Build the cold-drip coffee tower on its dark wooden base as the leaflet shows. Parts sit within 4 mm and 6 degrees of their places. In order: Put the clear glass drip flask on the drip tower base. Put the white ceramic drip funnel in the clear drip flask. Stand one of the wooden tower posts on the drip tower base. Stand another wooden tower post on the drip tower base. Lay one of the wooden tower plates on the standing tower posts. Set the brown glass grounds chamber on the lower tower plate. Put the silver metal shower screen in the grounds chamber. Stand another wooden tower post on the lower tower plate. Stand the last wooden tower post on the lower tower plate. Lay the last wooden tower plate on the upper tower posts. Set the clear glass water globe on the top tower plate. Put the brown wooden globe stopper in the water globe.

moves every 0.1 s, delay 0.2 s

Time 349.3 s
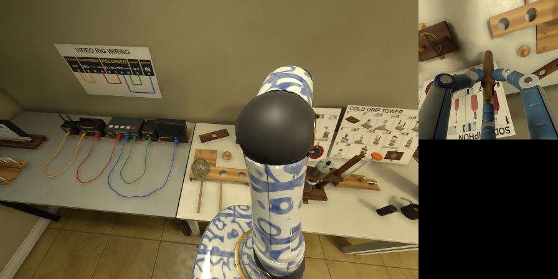C551 R562621354499600500437499578015t500484645i513508645m486508645e520536287

R548484480e517497500
R547484480e516498502
R546485480e515500505
R542489482e514502508
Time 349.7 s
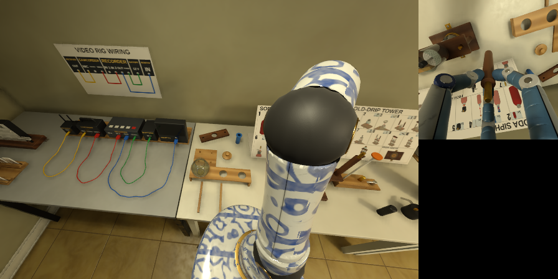C551 R583614345499600500438500578015t500484645i513508645m486508645e529534286

R528501488m522484484e509503509
R514512495e503503508
R505510498e500502505
hold
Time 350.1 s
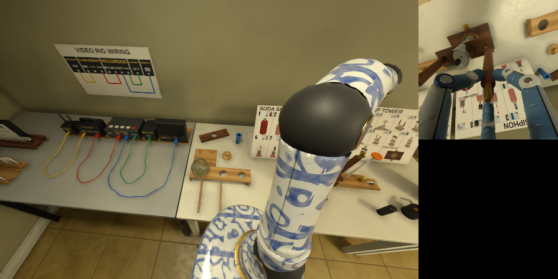C551 R598612339499600500438500578015t500484645i513508645m486508645e535534289

R500500500
hold
R500500499
R496502493501500499500
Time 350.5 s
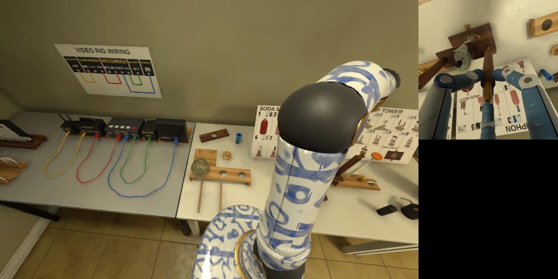C551 R599614339500600500438500578015t500484645i513508645m486508645e535535291

R493504488502500498500
R494507490
R498509496
R500510500
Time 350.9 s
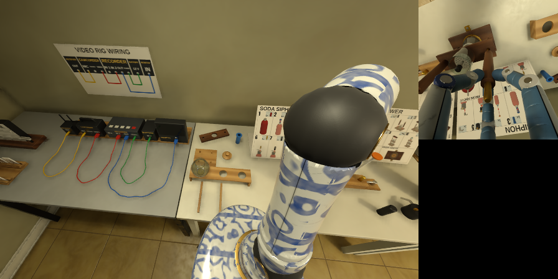C550 R597615336502600502438500578015t500484645i513508645m486508645e535533285

R500510500
R500511499i478487486
R500515500
R500515501i475486482m525486483
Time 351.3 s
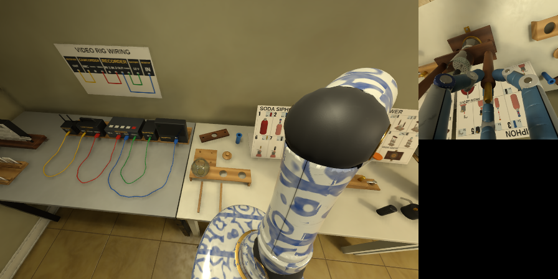C550 R597618335502600502438500578015t500485645i513508645m486508645e536533285

hold
hold
hold
hold
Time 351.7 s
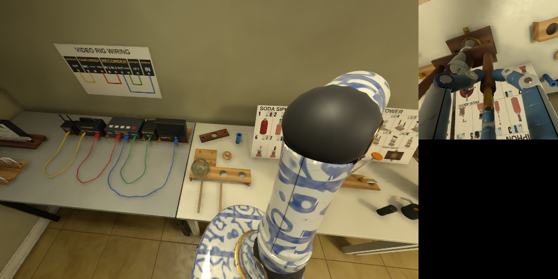C551 R597622335502600501438500578015t500484645i513507645m486509645e535533286

hold
hold
hold
R500491500
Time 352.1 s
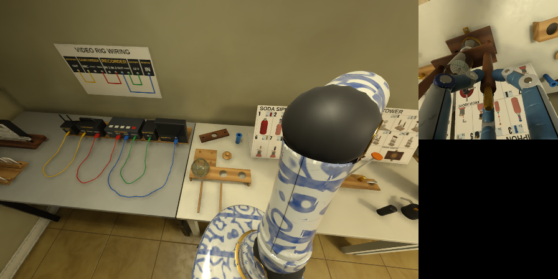C551 R597622335502600501438500578015t500484645i513507645m486509645e535533286

R500483500e499498494
R501481501t500520489m525484482
R502482503
R505488508499500501500
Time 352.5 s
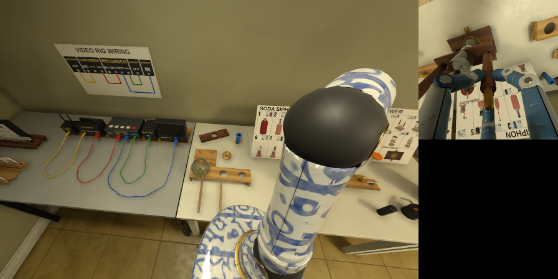C551 R597618335502600502438500578015t500484645i513507645m486509645e535533285

R506496511
R505500509499500501500
hold
hold
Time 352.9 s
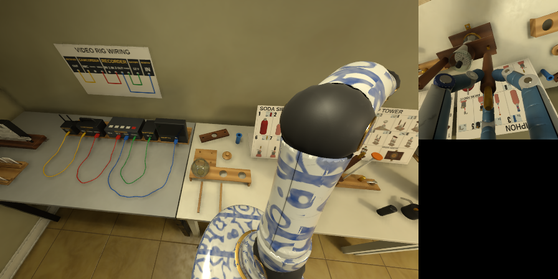C551 R598614339501600500438500578015t500484645i513507645m486508645e535534288

hold
R496506494500500501500
R493513488500500502500
R494513490
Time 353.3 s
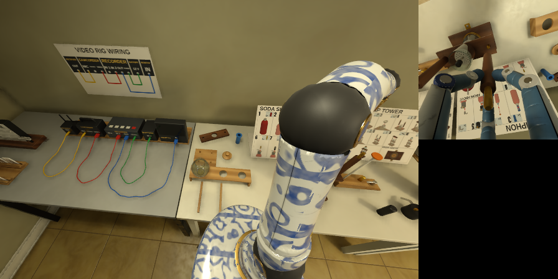C551 R599614339500600500438500578015t500484645i513507645m486508645e536534290

R498511495
R500511499
R500511500
R500511500
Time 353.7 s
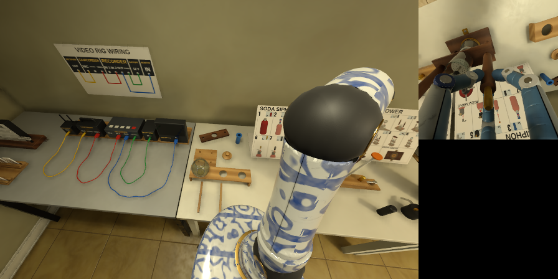C551 R597620335498600500438499578015t500484645i513507645m486508645e536533287

R500515500e497504511
R500515501e497505510
Re499503505
hold
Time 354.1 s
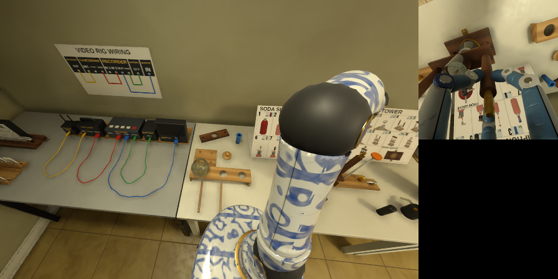C550 R597623335499600500438499578014t500484645i512507644m487510644e536534290

R500499499500500500500
hold
hold
hold
